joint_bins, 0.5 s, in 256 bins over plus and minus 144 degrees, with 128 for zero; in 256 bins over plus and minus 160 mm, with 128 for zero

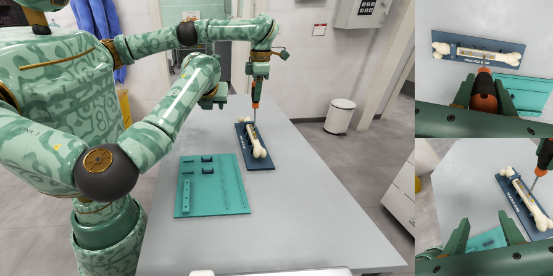R joints 82 12 -66 92 -116 79 -39, 477 119 1070, 1 71 -71, 100 -1 1, 50. L joints 110 24 -101 54 140 -113 73, 623 223 1069, -1 0 -100, 11 -99 0, 33. Torso joints 322. Base. Camera 572 -495 1345, -15 82 -54, 99 16 -3

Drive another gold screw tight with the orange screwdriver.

128 128 128 128 128 128 128 115 132 127 119 128 132 135 173 0 128 128 128 128
